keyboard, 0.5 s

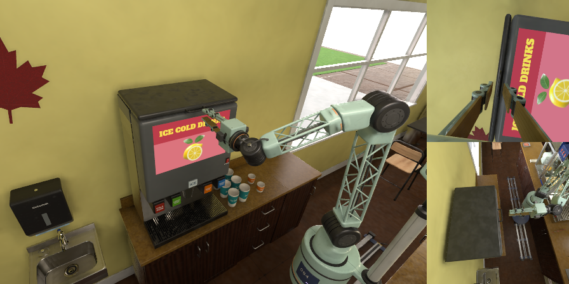R 7 512 1029, -54 0 84, 0 100 0, 32. Base. Camera 2335, 4 54 84, 100 -7 0

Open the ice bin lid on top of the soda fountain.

> a36 f5 w46
